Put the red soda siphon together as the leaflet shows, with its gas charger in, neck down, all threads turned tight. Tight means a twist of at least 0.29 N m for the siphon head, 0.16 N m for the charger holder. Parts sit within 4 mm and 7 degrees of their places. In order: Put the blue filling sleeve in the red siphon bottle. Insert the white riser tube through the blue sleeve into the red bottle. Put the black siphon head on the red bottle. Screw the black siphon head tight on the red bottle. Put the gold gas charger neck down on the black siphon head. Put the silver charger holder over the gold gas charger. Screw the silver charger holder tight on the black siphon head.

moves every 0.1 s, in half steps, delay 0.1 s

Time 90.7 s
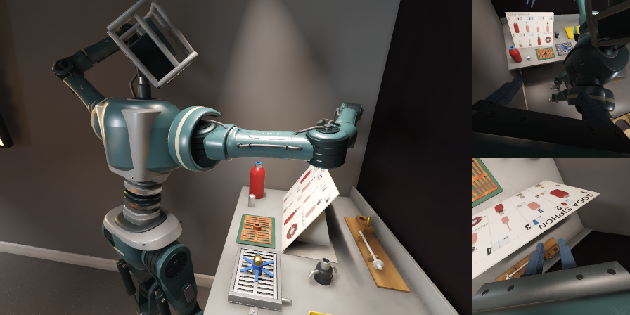C518 R601568451510590542547458578028e552532370 L410492501555574462442501418110e327495491

R555536416515528512500
R554540415517530513500
R549546416517530513500
R543550416515530512500
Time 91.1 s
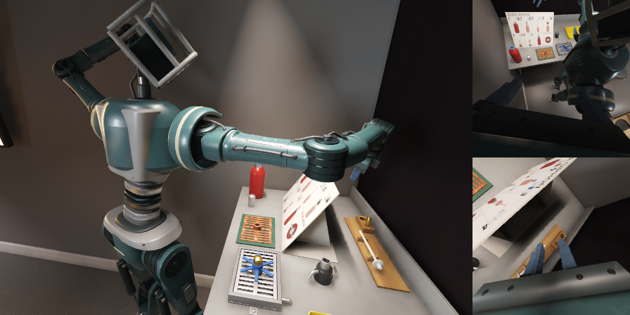C518 R613577433512585551567455559028e548537361 L410492501555574462442501418110e327495491

R538552416515528512500
R532558416515528512500
R528562416515530512500
R521566416515530512500
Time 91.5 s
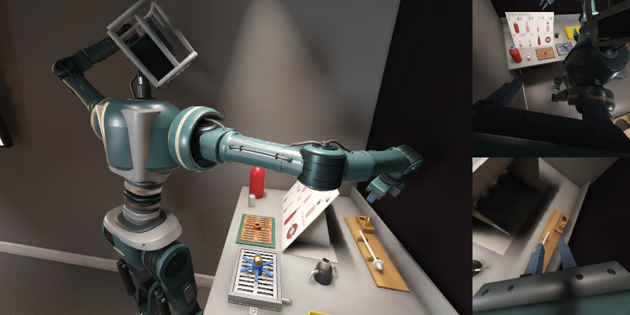C518 R620587417515581557580456541028e544539355 L410492501555574462442501418110e327495491

R516568418515530512500e489512485
R506572421517530513500e490512488
R497576428517528513500e492510493
R490580432515528512500e494504498
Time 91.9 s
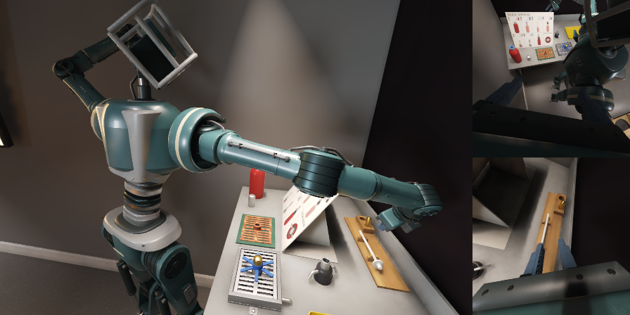C518 R624604397522575563592462513028e541541351 L410492501555574462442501418110e327495491

R481580437515528512500e502500501
R476576446515528512500e508498507
R477568455513524511500e513502518
R484548468510518508500e513504518
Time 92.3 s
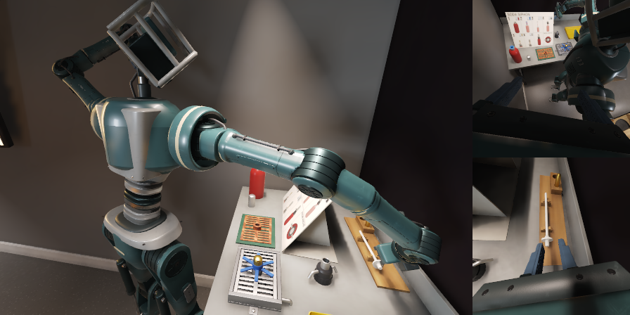C518 R620622383529570565595471490028e542541351 L410492501555574462442501418110e327495491

R490528481505512504500e509506510
R493514491e506504507
R496506499502502501500
R499502502
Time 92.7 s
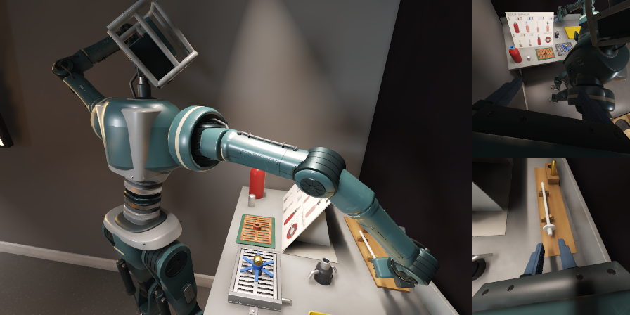C518 R618627379531569566595474482028e543542354 L410492501555574462442501418110e327495491

hold
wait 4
R502498501
hold
hold
